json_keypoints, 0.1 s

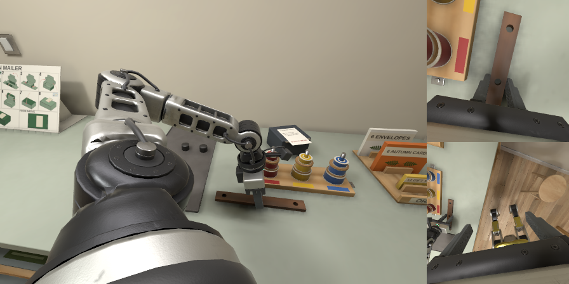R 398 15 380, 0 0 -100, 0 -100 0, 110. L 331 389 17, 21 -13 -97, -51 -86 0, 32. Base. Head 69 33. Camera 73 83 451, 31 78 -54, 93 -36 0
{"right": {"points": [398.3, 14.5, 500.4, 398.3, 79.6, 380.4, 398.2, -50.4, 380.4]}, "left": {"points": [306.1, 404.5, 133.1, 318.3, 367.2, 16.9, 344.4, 411.6, 16.8]}, "base": [0.0, 0.0, 0.000], "head": [1.198, 0.570]}

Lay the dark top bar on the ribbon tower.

{"right": {"points": [398.1, 14.4, 500.5, 398.2, 79.5, 380.5, 398.1, -50.5, 380.5]}, "left": {"points": [314.1, 406.2, 170.2, 334.7, 382.5, 54.0, 345.0, 399.9, 54.0]}, "base": [0.0, 0.1, 0.000]}
